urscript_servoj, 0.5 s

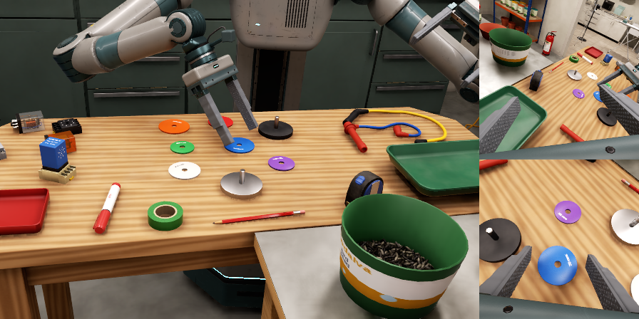R joints 53 44 -48 127 -113 79 13, 565 -112 37, 34 50 -79, 83 -56 0, 88. L joints 28 50 13 124 -85 80 16, 554 300 227, 55 -74 -39, -60 -67 43, 128. Torso joints 630. Camera 1564 -153 555, -86 4 -51, 1 100 6
servoj([0.9180, 0.7743, -0.8447, 2.2243, -1.9695, 1.3770, 0.2280]) # right
rq_move(80) # right
servoj([0.4801, 0.8708, 0.2223, 2.1686, -1.4751, 1.3938, 0.2779]) # left
rq_move(0) # left
set_torso([0.630])

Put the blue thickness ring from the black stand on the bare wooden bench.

servoj([1.0628, 0.8688, -0.7470, 2.2932, -1.7409, 1.4652, 0.2751]) # right
servoj([0.4812, 0.8711, 0.2217, 2.1682, -1.4749, 1.3940, 0.2784]) # left
